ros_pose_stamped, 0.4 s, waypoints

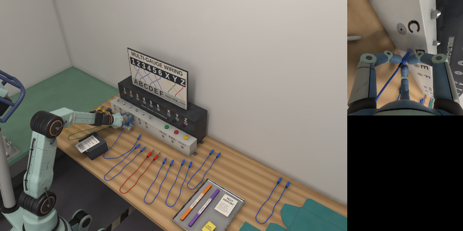R 641 72 46, 80 -13 -58, 28 -78 56, 15, tips 0 -17 132, 11 6 131, -15 7 132. Base. Camera -168 -976 1186, 58 50 -65, 64 -77 -3
pose: {position: {x: 0.6410, y: 0.0723, z: 0.0457}, orientation: {x: 0.848, y: 0.264, z: 0.410, w: 0.205}}
gripper: {position: 0.0150}
thumb: {thumb_x: 0.0000, thumb_y: -0.0167, thumb_z: 0.1318}
index: {index_x: 0.0114, index_y: 0.0062, index_z: 0.1311}
middle: {middle_x: -0.0151, middle_y: 0.0073, middle_z: 0.1318}
base: {forward: 0.0000, left: 0.0000, turn_left: 0.000}

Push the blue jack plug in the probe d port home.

pose: {position: {x: 0.6295, y: 0.0706, z: 0.0417}, orientation: {x: 0.850, y: 0.277, z: 0.401, w: 0.200}}
gripper: {position: 0.0184}
thumb: {thumb_x: 0.0000, thumb_y: -0.0177, thumb_z: 0.1323}
index: {index_x: 0.0144, index_y: 0.0082, index_z: 0.1321}
middle: {middle_x: -0.0151, middle_y: 0.0083, middle_z: 0.1318}
base: {forward: -0.0002, left: 0.0001, turn_left: 0.000}
